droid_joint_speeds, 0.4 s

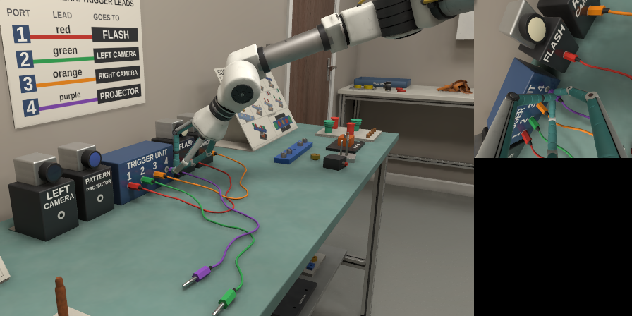R joints 84 24 -108 62 -115 34 42, 810 -70 51, 64 16 -75, -73 -19 -66, 2, tips 0 1 192, 10 2 198, -10 4 198. Torso joints 438. Base. Camera -27 539 371, 68 -67 -28, -70 -71 0

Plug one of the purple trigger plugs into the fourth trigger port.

[-0.07, 0.12, 0.04, 0.26, -0.67, -0.17, 0.52, 0.86, 0.000, -0.067, 0.023, 0.078, 0.049, 0.036, -0.078, 0.046, 0.035, 0.000, 0.000, 0.000, 0.000]
